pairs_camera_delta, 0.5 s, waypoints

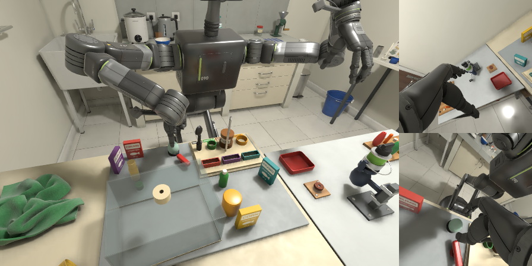R -101 15 701, -2 77 64, -9 -64 77, 57, tips 15 11 124, 23 83 125, 6 83 125, -10 40 66, -21 39 60. L 439 -192 600, -3 77 64, -31 -61 73, 96, tips 15 12 123, 21 -106 124, 4 -106 125, -13 -107 122, -28 -104 102. Base. Camera 550, 2 -77 -64

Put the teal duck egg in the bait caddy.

R: position x=+0 y=+30 z=+24 rotation rx=+0.0 ry=+1.8 rz=+1.5 grip=-6 thumb thumb_x=+0 thumb_y=+3 thumb_z=+0 index index_x=+0 index_y=-2 index_z=+0 middle middle_x=+0 middle_y=-2 middle_z=+0 ring ring_x=+0 ring_y=+0 ring_z=+0 little little_x=+0 little_y=+0 little_z=-1 | L: position x=+0 y=+0 z=+0 | base forward=+0 left=+0 turn_left=+0.0
